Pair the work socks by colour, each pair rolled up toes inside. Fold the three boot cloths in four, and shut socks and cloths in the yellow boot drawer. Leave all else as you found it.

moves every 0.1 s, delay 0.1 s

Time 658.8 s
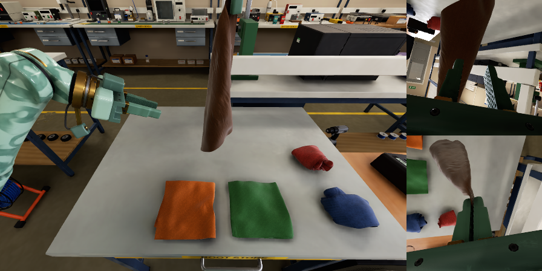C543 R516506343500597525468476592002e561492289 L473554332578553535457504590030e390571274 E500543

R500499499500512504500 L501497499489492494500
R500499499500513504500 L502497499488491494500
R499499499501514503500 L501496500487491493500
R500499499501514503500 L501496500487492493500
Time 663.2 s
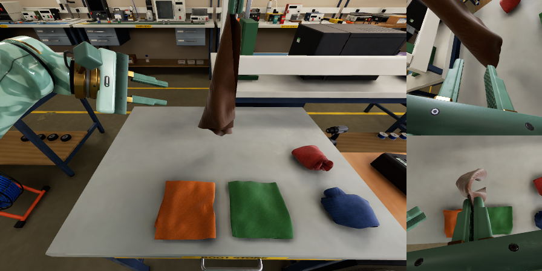C543 R516506343500595531599496513002e565485283 L480543332582541541494576436030e385560275 E500543

R500500499501513504500 L502498500487494492500
R500499499501513505500 L503498499487494492500
R500499499500513505500 L503497499487494492500
R500499499500513505500e501502502 L502497499488493493500
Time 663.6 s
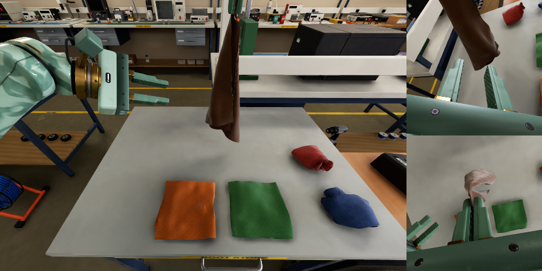C543 R516506343500595532599504490002e565484282 L481543332583538540511559420030e384559275 E500543

R500500500501513504500 L502497499488493493500
R501500500501513504500e501501501 L502497499487494492500
R500499499501513504500 L502498500487494492500
R500499499501513505500 L502498500487494492500
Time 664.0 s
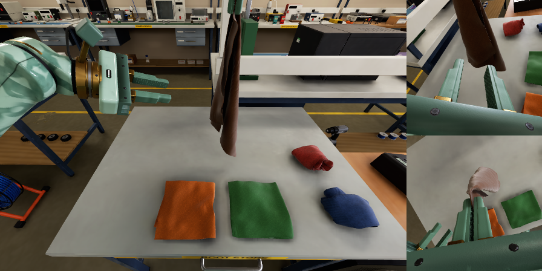C543 R516506343500594533595510471002e566485283 L482542332583537541526541412030e384558275 E500543

R500499499501513505500e501499500 L502498499487494492500
R501499499500513505500e501503503 L502498499487494492500
R500500499500513504500 L502498500487494492500
R500500499501513504500 L503498500487493493500
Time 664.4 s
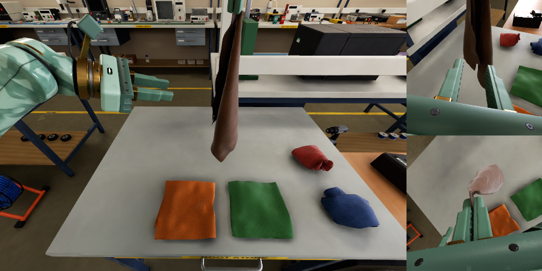C543 R516506343500594533587517453002e566485283 L482541332584535542538519409030e384558275 E500543

R500499499501512504500e501499500 L502498499487494493500
R501499499501510504500 L502498499490495494500
R500499500500507503500e501503502 L501500500493497496500
R500499500500504501500 L501500499497499498500
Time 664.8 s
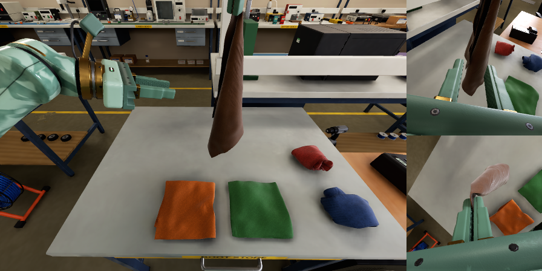C543 R516506343500594534578522441002e567485283 L483541332583535543545502411030e384557275 E500543

L500499499499499499500
hold
hold
hold
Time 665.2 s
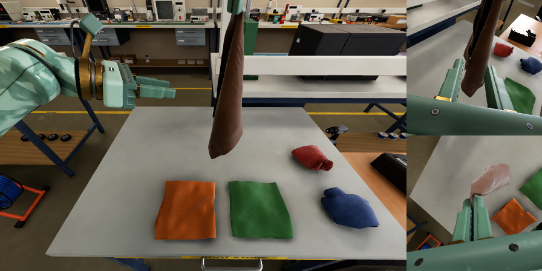C543 R516506343500594534577522440002e566485283 L483541332583534543546500411030e384557275 E500543

hold
hold
hold
hold
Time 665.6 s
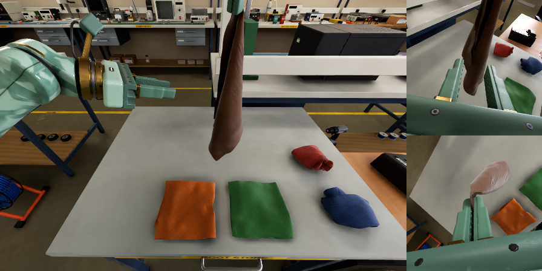C543 R516506343500594534577522440002e566485283 L483541332583534543546500411030e384557275 E500543

hold
hold
hold
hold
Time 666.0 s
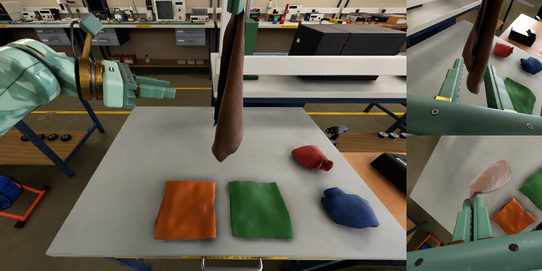C543 R516506343500594534577522440002e566485283 L483541332583534543546500411030e384557275 E500543

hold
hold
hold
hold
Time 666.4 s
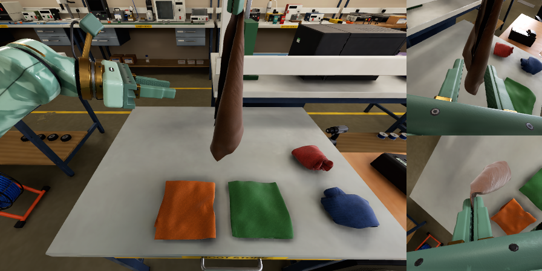C543 R516506343500594534577522440002e566485283 L483541332583534543546500411030e384557275 E500543

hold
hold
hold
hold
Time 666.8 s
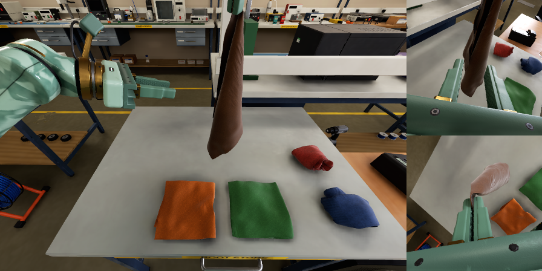C543 R516506343500594534577522440002e566485283 L483541332583534543546500411030e384557275 E500543

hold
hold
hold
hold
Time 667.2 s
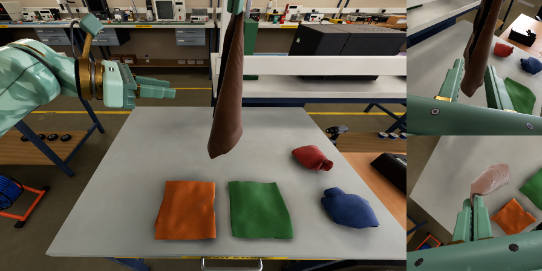C543 R516506343500594534577522440002e566485283 L483541332583534543546500411030e384557275 E500543

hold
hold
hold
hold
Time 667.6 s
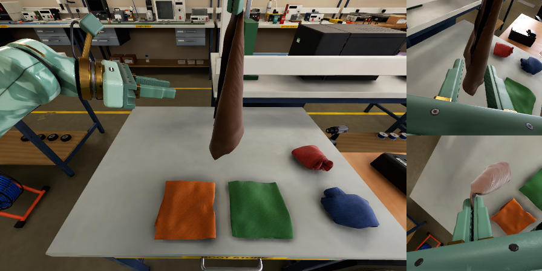C543 R516506343500594534577522440002e566485283 L483541332583534543546500411030e384557275 E500543

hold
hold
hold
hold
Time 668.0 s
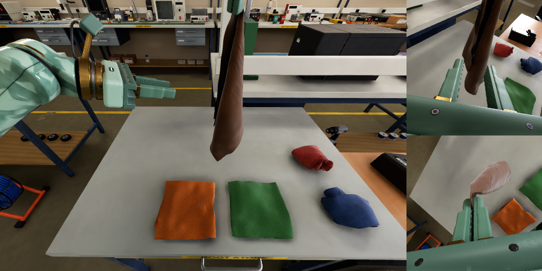C543 R516506343500594534577522440002e566485283 L483541332583534543546500411030e384557275 E500543

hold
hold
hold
L505508501500499501500
L511518504499499502500
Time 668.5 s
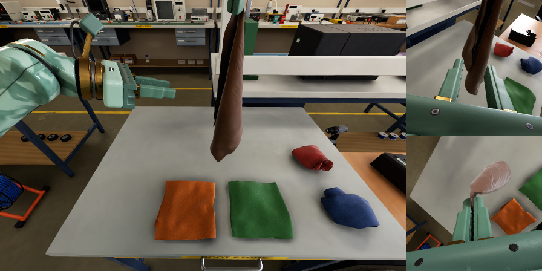C543 R516506343500594534577522440002e566485283 L484542333583535544547500412030e384558275 E500543

L517528506499498502500
L521535507498496503500e517520509
L522537506498496504500
L521536507498496503500
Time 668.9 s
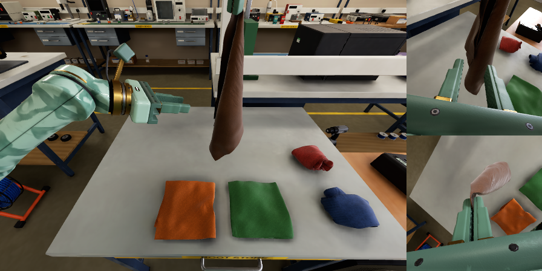C543 R516506343500594534577522440002e566485283 L491554335580539546550500413030e389563278 E500543

L516529505499497502500
L511520503499498502500
L506510501
hold
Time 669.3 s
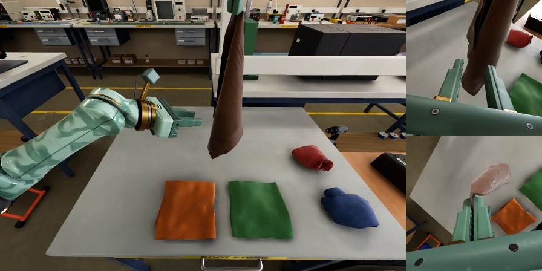C543 R516506343500594534577522440002e566485283 L498566337577542548553500415030e396570281 E500543

hold
hold
hold
hold
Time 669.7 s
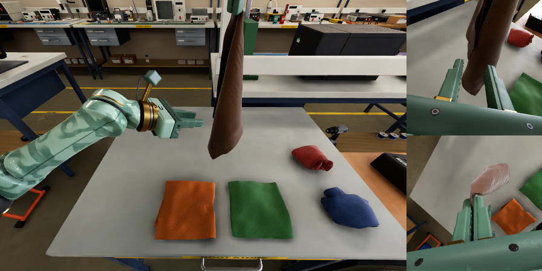C543 R516506343500594534577522440002e566485283 L498566337577542548553500415030e396570281 E500543

hold
hold
hold
hold
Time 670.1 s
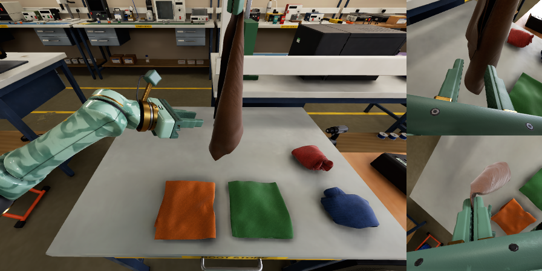C543 R516506343500594534577522440002e566485283 L498566337577542548553500415030e396570281 E500543

hold
hold
hold
hold
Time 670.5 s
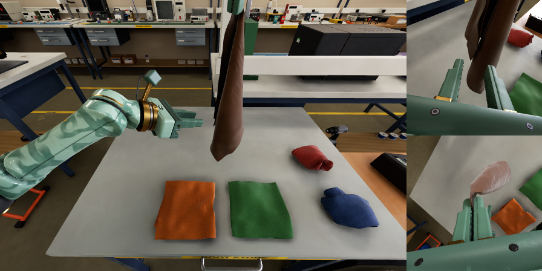C543 R516506343500594534577522440002e566485283 L498566337577542548553500415030e396570281 E500543

hold
L500501503501500500510
L500504506501500499500
L501506509501500498500
L501506511501499498500
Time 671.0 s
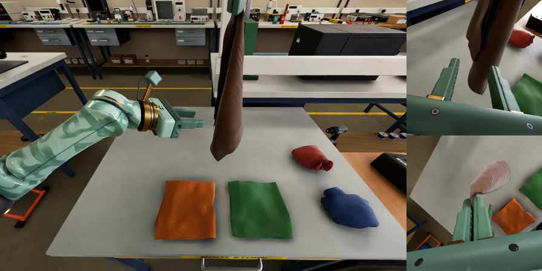C543 R516506343500594534577522440002e566485283 L498567339577541548553500415040e396571281 E500543

L502507512502499498500
L503507512502500497500
L504507512502500497500
L504507512502500498500
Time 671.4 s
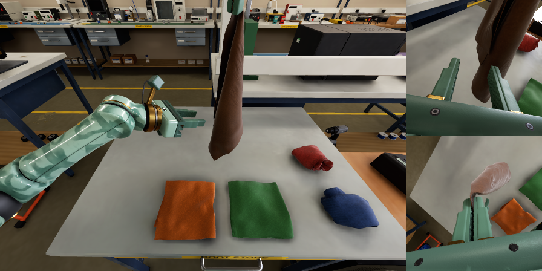C543 R516506343500594534577522440002e566485283 L499570345579537550553500415040e399575281 E500543

L505507511502500498500
L506507511502500497500
L507506511501499497500
L509506510501499498500
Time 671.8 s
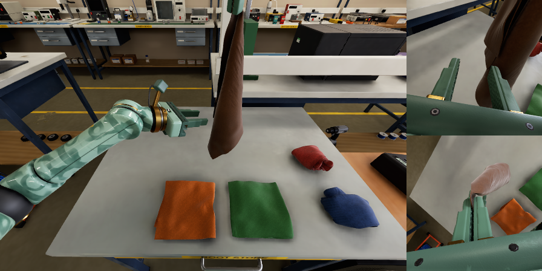C543 R516506343500594534577522440002e566485283 L501574350580533551553501415040e403578281 E500543

L511505508
L512504506
L513502503
L514502500
